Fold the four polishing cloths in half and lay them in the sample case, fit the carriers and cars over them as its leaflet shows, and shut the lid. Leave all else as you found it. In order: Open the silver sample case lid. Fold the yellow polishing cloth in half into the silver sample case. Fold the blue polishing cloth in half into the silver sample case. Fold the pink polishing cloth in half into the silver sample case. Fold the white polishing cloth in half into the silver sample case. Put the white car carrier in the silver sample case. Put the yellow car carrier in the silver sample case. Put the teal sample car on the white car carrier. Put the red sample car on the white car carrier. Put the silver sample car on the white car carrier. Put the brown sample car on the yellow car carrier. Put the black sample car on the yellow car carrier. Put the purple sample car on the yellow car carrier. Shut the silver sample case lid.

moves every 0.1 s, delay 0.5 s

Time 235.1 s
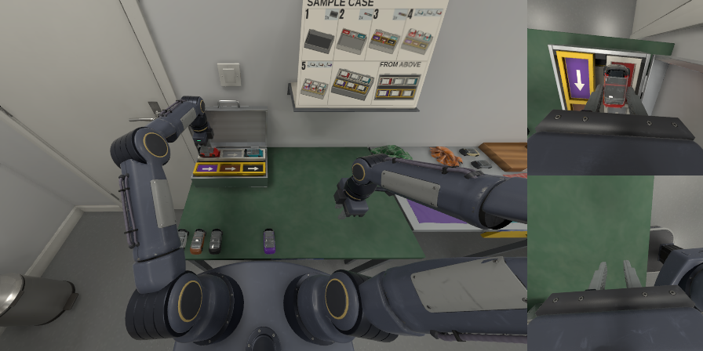C552 R562638322500600500500500400030e577533260 L431647406500600501500499600042e427573329 E500552

hold
hold
hold
L501499500
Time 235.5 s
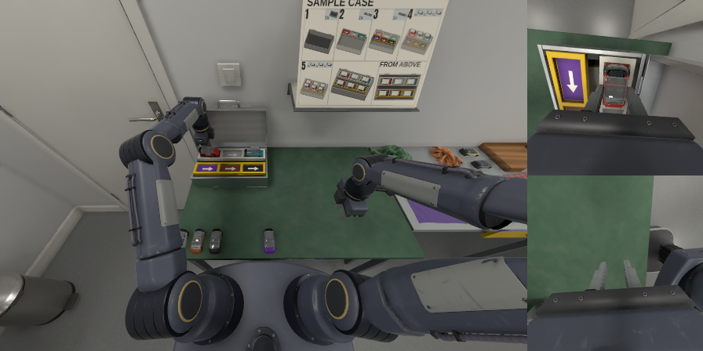C552 R562638322500600500500500400030e577533260 L431648407500600501500499600042e427574330 E500552

L502500500
L502502499
L500503499
L499503499
L500502499
L500502499
L500502499
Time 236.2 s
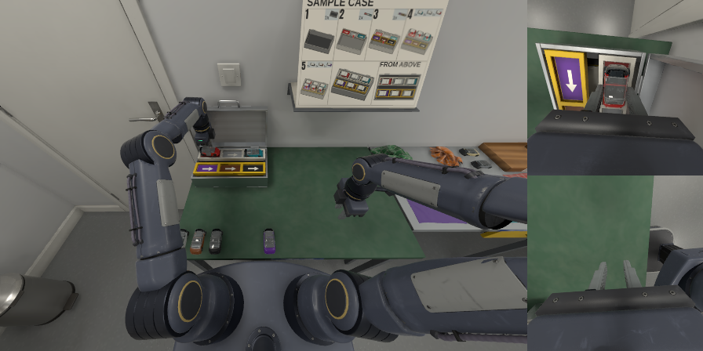C552 R562638322500600500500500400030e577533260 L432649408500600501500499600042e427575330 E500552

L500503499
L500503499
L500502499
L499501499
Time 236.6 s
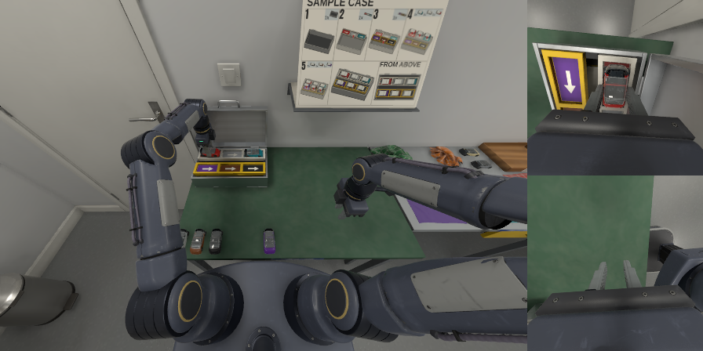C552 R562638322500600500500500400030e577533260 L432650408500600501500499600042e427575330 E500552

hold
L500499499
hold
hold
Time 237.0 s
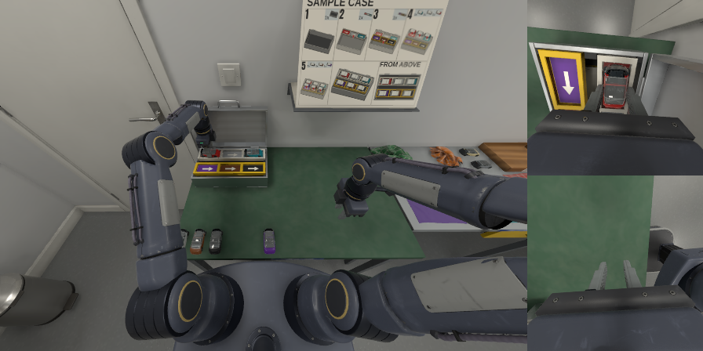C552 R562638322500600500500500400030e577533260 L432652408500600501500499600042e427576331 E500552

hold
hold
hold
L500499499500500500512
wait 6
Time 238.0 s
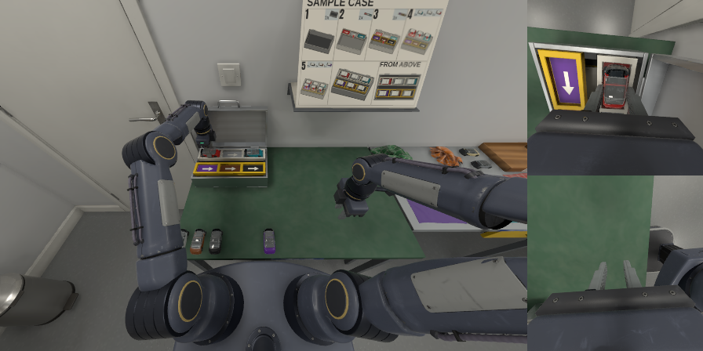C552 R562638322500600500500500400030e577533260 L432652408500600501500499600042e427576331 E500552

hold
L499492498
L499485496500500500503
L500479487
L501479475499502499500
L500485463499507499500
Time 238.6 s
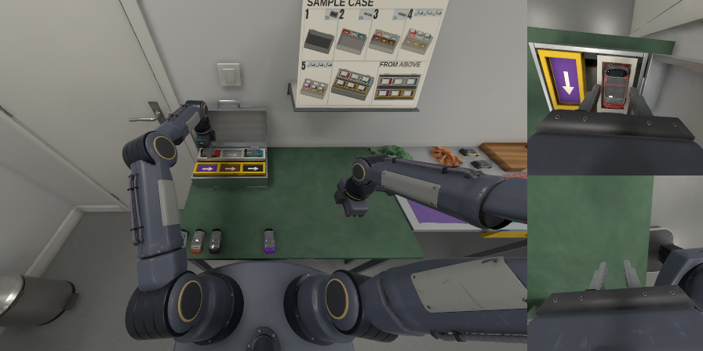C552 R562638322500600500500500400030e577533260 L432652408500600501500499600054e427576331 E500552

L499493454499511500500
L498497450500514500500
L496499453500516500500
L493500453500518500500
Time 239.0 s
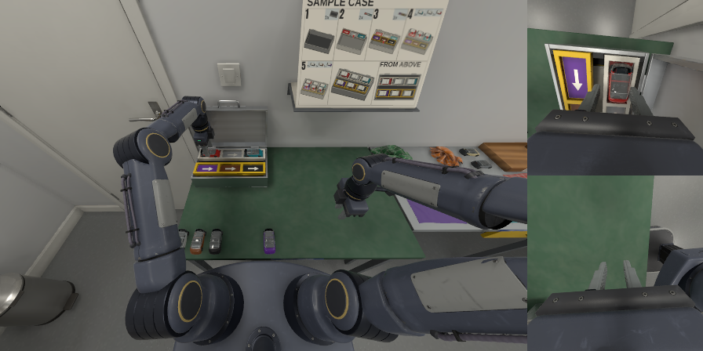C552 R562638322500600500500500400030e576533260 L432644402500600500501500600057e425568326 E500552

L492500454499518500500
L492500455499518500500
L492500457500517499500
L492501460500517499500
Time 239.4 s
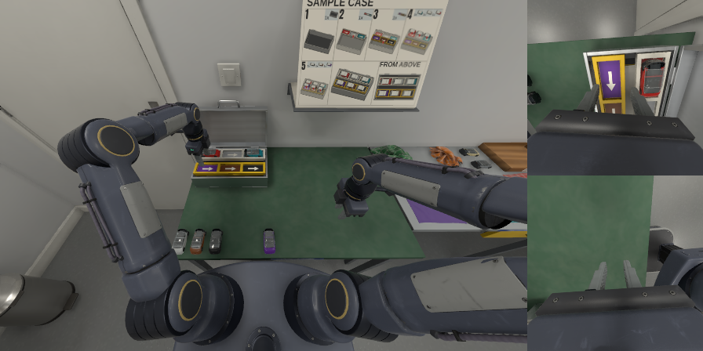C552 R562638322500600500500500400030e577533260 L431642382500600500521500598057e418553311 E500552

L492501462499518500500
L492502465499518500500
L492504468500517500500
L491506469500518500500
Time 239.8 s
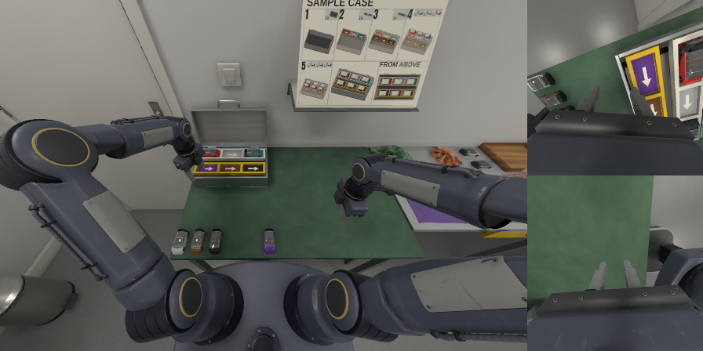C552 R562638322500600500500500400030e577533260 L427643363500600500547499588057e413545296 E500552

L491507471500518500500
L492508471500518500500
L493509471500517500500
L493510470500517500500
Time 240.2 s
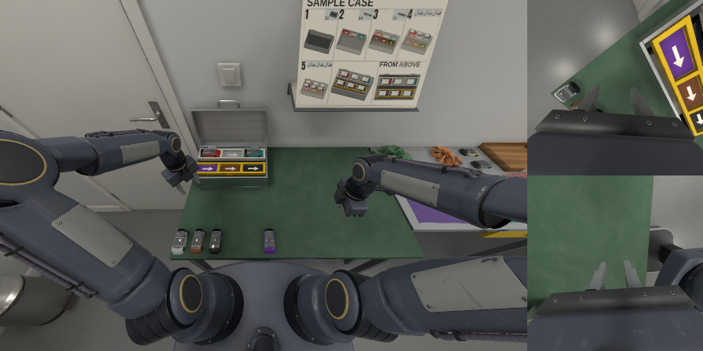C552 R562638322500600500500500400030e577533261 L424644348500600500569500573057e411541285 E500552

L493510470500517500500
L494511468500518500500
L495512466500518500500
L495513467500517500500
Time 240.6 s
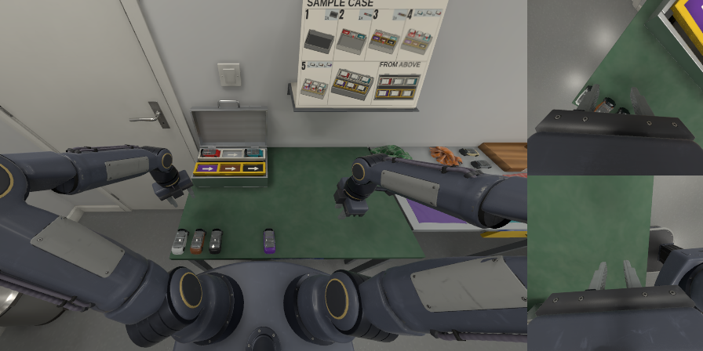C552 R562638322500600500500500400030e577533261 L420648335500600500586500551057e410538277 E500552

L496516467500517500500
L498520471500514500500
L499521476499511500500
L500518484499507500500
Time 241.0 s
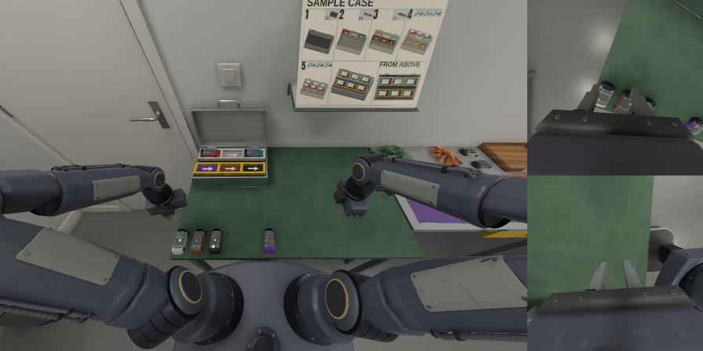C552 R562638322500600500500500400030e577533261 L417653322501600500596499526057e411536270 E500552

L500513491500504500500
L501506496
hold
hold
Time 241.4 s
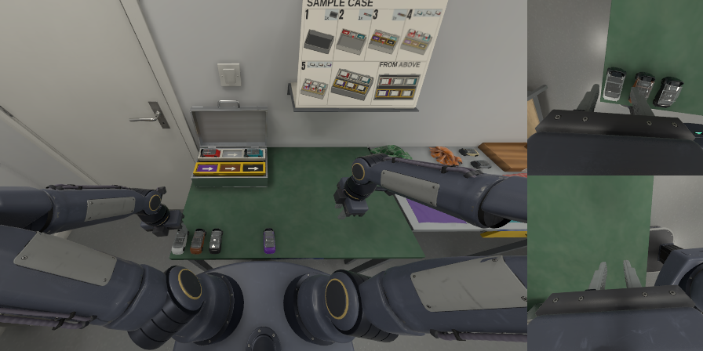C552 R562638322500600500500500400030e577533261 L416662310501600500600499505057e410537269 E500552

hold
hold
L500500499
hold
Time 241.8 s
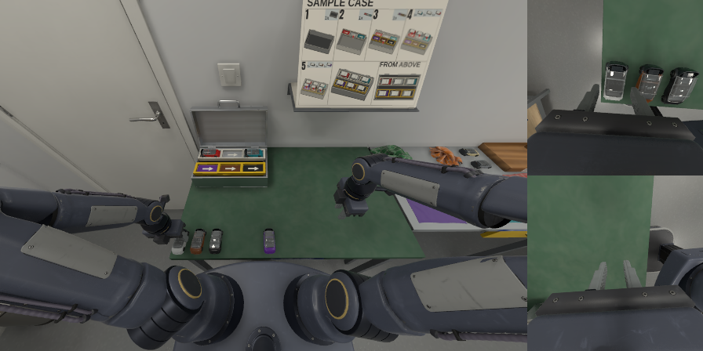C552 R562638322500600500500500400030e577533261 L416665307501600500600499501057e409538271 E500552

L500502499
L500504500500501501500
L500507500500502501500
L500509500500502500500
L500510500500502500500
L500509500501502500500
L500507500
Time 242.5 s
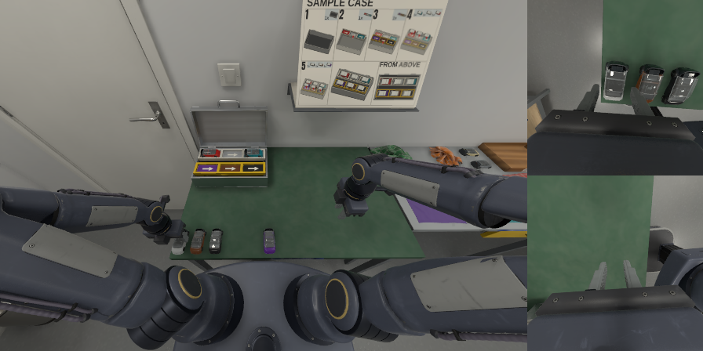C552 R562638322500600500500500400030e577533261 L416666307500600500600500501057e408538272 E500552

L500503500500501501500
hold
L500500499
hold
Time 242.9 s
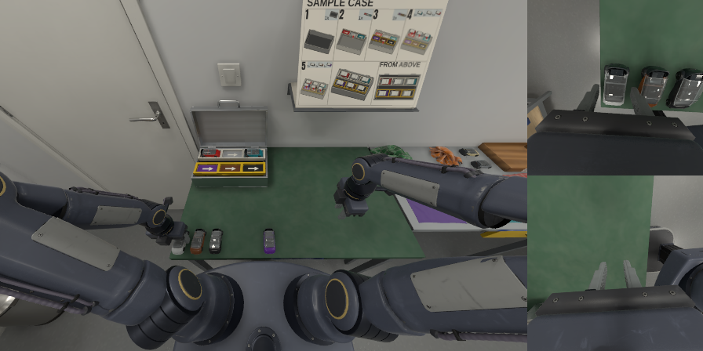C552 R562638322500600500500500400030e577533261 L416671308500600500600500497057e406541277 E500552

hold
L500499499501500500479
hold
hold
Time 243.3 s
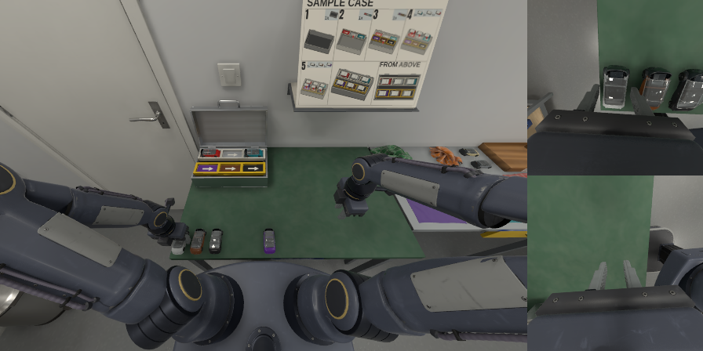C552 R562638322500600500500500400030e577533261 L416672308499600500600501497057e405541279 E500552

hold
hold
hold
hold
hold
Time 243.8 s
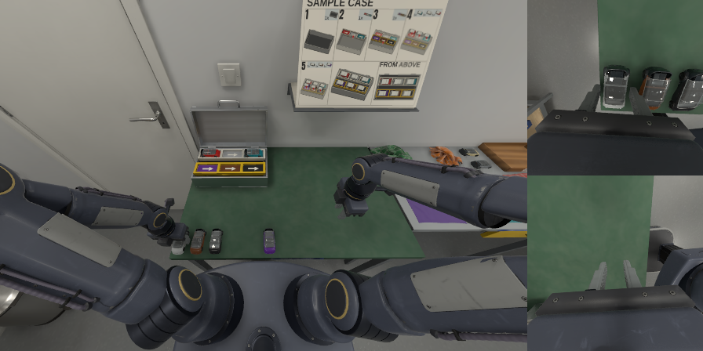C552 R562638322500600500500500400030e577533261 L416672308499600500600501497043e406541279 E500552

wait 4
L500494500500499500500
L500488500500498499500
L500480500499497499500
L501474501499496500500
L505468509500492500500
L510464519500487499500
L513471524500485499500
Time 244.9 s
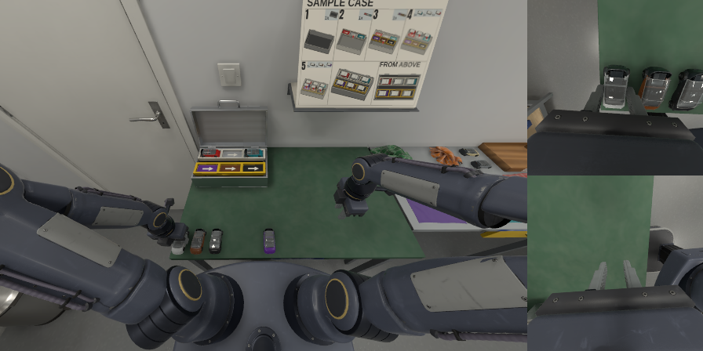C552 R562638322500600500500500400030e577533261 L416670308499600500600501498042e406540275 E500552

L514482525500485500500
L514488524500485500500
L513491522500485500500
L514492520500484500500
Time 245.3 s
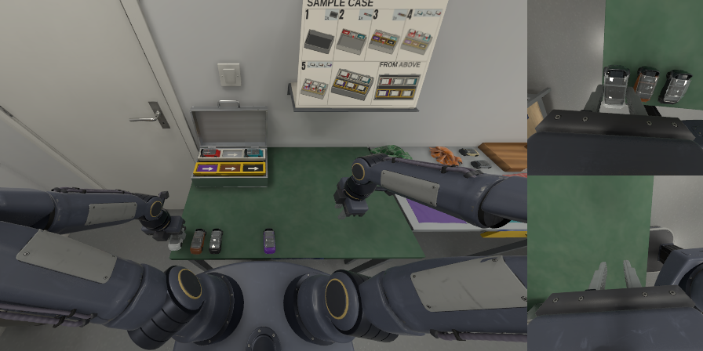C552 R562638322500600500500500400030e577533261 L417658311500600500600500508042e413535265 E500552

L514493520500484500500
L514494519501485500500
L515494519501485500500
L515494518500485500500
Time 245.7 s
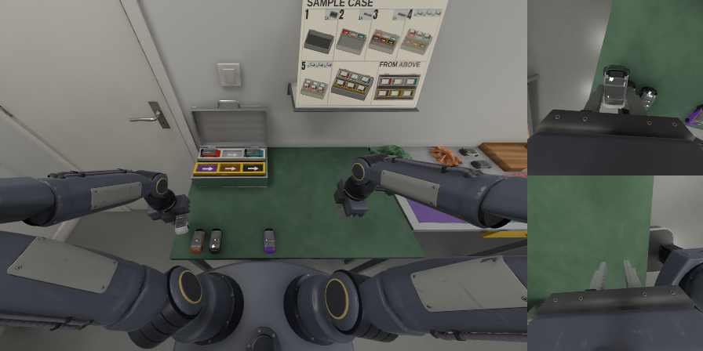C552 R562638322500600500500500400030e577533261 L423650322500600500595500530042e412536269 E500552

L515495519500484500500
L515496519500484500500
L515496519500485500500
L514496519501485500500
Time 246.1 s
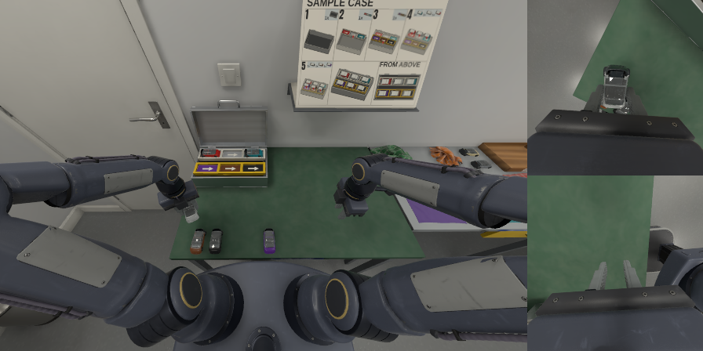C552 R562638322500600500500500400030e577533261 L430647331500600500585500552042e412537275 E500552

L514496521501484500500
L514497522500485500500
L515498523500485500500
L514499524501484500500
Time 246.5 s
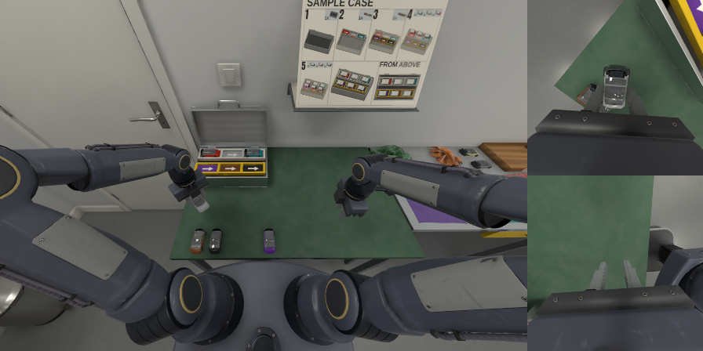C552 R562638322500600500500500400030e577533261 L436645340500600499571500571042e413539283 E500552

L514499526501484500500
L514499529500486500500
L514499531500487500500
L515500534501488500500
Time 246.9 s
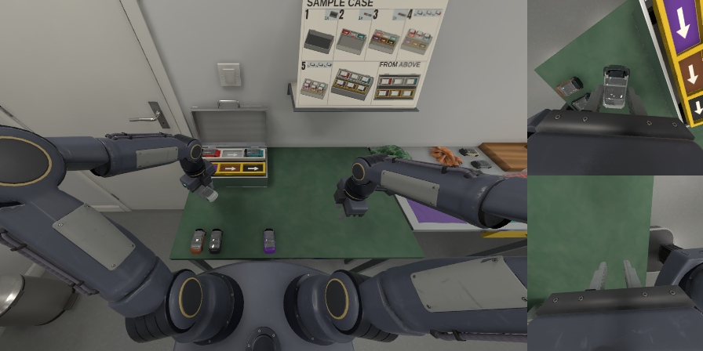C552 R562638322500600500500500400030e577533261 L442644349500600500552500585042e415541292 E500552

L516500537501488500500
L515500540500488500500
L514501541500488500500
L510501543501488500500
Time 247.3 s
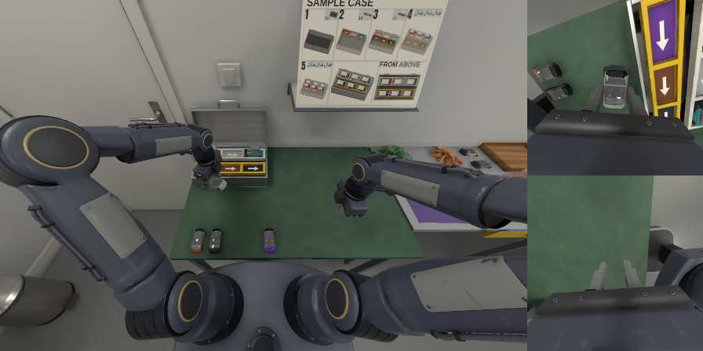C552 R562638322500600500500500400030e577533261 L449644362500600499531500595042e420546303 E500552

L506501542501490500500
L503502543501493500500
L501503542
L500504534
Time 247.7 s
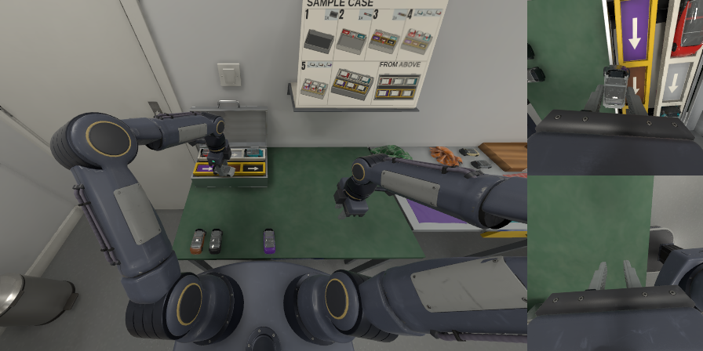C552 R562638322500600500500500400030e577533260 L455644379500600499513501599042e428554316 E500552

L499505524
L499505513
L499506506
L499504502
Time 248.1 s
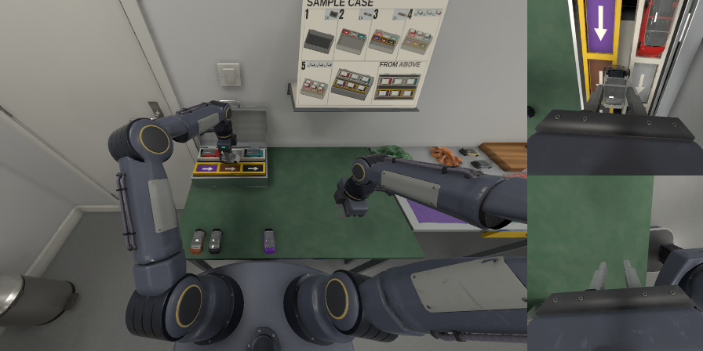C552 R562638322500600500500500400030e576533260 L458645398500600500500500600042e435568328 E500552

hold
hold
hold
hold
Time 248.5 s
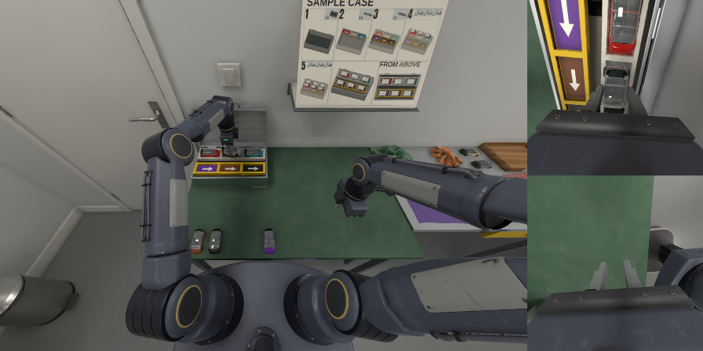C552 R562638322500600500500500400030e576533260 L458648407500600500500500600042e439575333 E500552

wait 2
L500500498
L500501498
L499502499
L499502499
L500502499
L500502499
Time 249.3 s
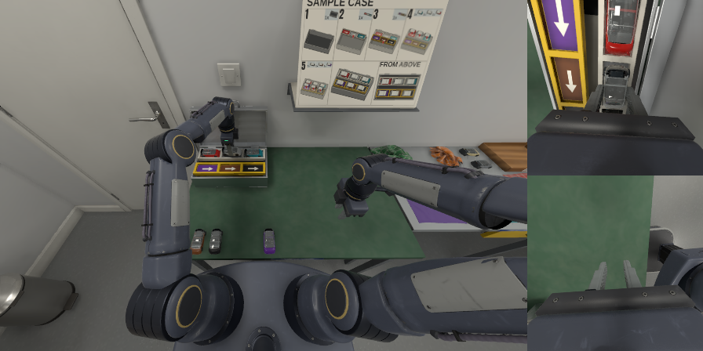C552 R562638322500600500500500400030e576533260 L458649408500600500500500600042e439576333 E500552

L500502499
L499502499
L499502499
L500502499
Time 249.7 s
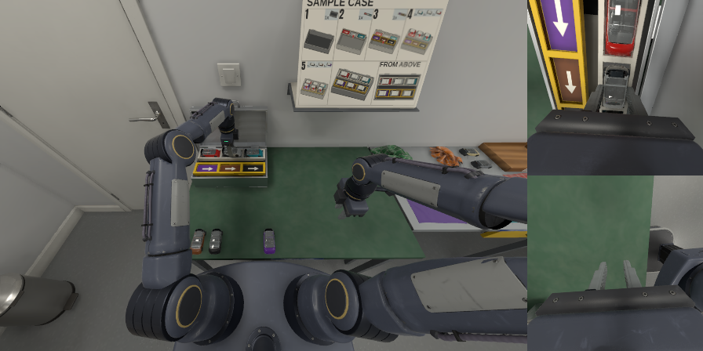C552 R562638322500600500500500400030e576533260 L458650408500600500500500600042e439576333 E500552

hold
L500499499
hold
hold
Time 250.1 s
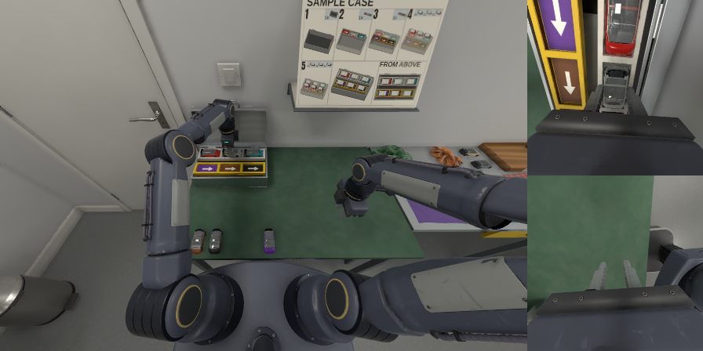C552 R562638322500600500500500400030e576533260 L458651408500600500500500600042e438577333 E500552

hold
hold
hold
L500499499500500500512
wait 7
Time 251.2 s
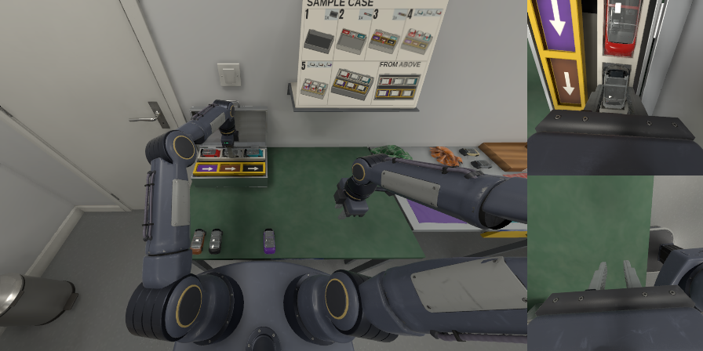C552 R562638322500600500500500400030e576533260 L458652408500600500500500600042e439577333 E500552

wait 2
L499492499
L499484497500500500503
L500479487
L500479475499502500500
L499484462499507500500
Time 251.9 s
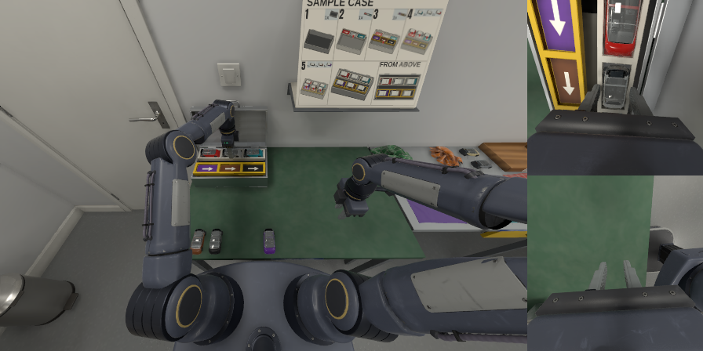C552 R562638322500600500500500400030e576533260 L458652408500600500500500600054e439577333 E500552

L498493454500511500500
L495498452500514499500
L493499453500516499500
L490499454499517500500
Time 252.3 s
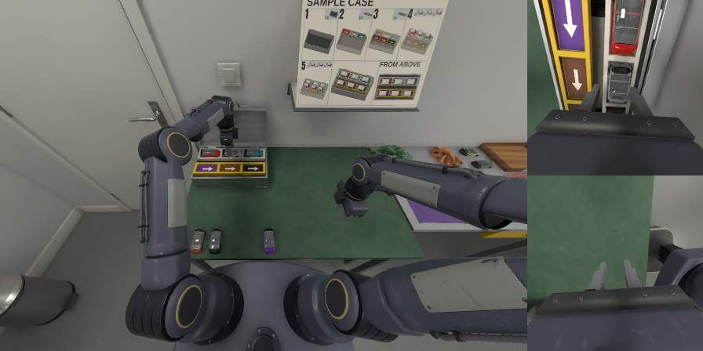C552 R562638322500600500500500400030e576533260 L458644402500600500501500600057e436569329 E500552

L487500453499518500500
L487500455500518500500
L486500458500518500500
L487501460499518500500
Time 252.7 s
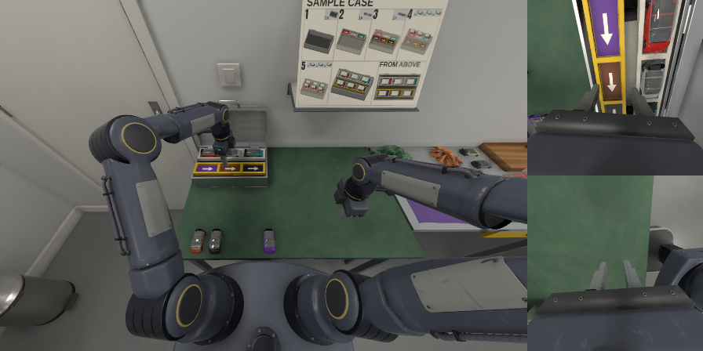C552 R562638322500600500500500400030e577533260 L456642383501600500521500598057e427554316 E500552

L487501462499517500500
L488502465500517500500
L487504467500518500500
L487506470499518500500
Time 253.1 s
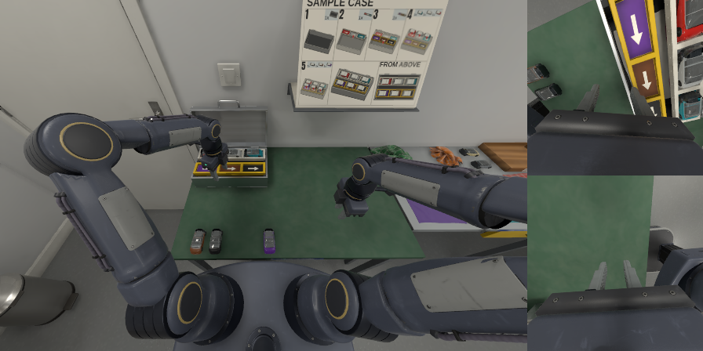C552 R562638322500600500500500400030e577533261 L450643363500600500547500588057e419546302 E500552

L487507470499518500500
L487508471500517500500
L487509471500517500500
L489510470500518500500
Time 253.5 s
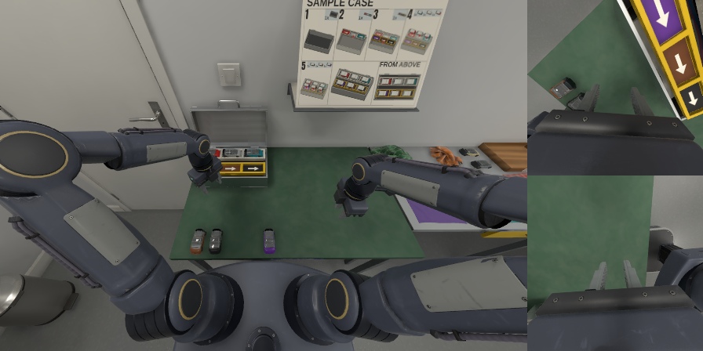C552 R562638322500600500500500400030e577533261 L445644348500600500569500573057e415541291 E500552

L490510470500518500500
L490510469500517500500
L491512466500517500500
L492514466500518500500
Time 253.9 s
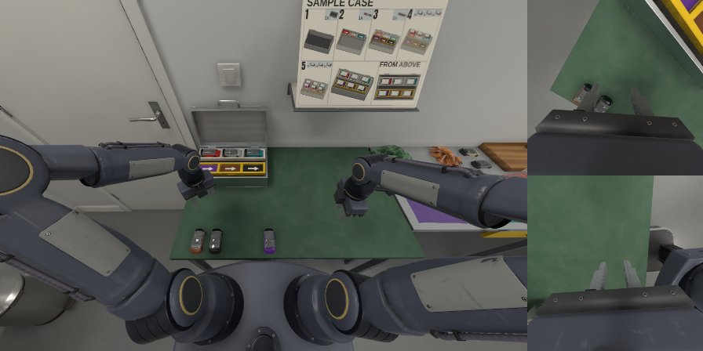C552 R562638322500600500500500400030e577533261 L439648335500600500586500551057e412539282 E500552

L493516466499518500500
L497519472499514500500
L499521477500510500500
L500518484500507500500
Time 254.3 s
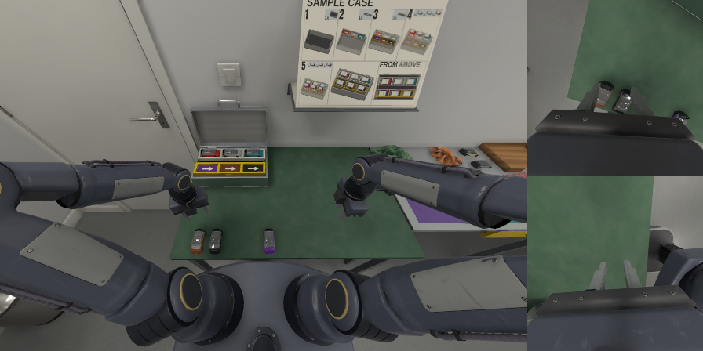C552 R562638322500600500500500400030e577533261 L435653322500600500596500527057e412537274 E500552

L500512491500504500500
L500506496
hold
hold
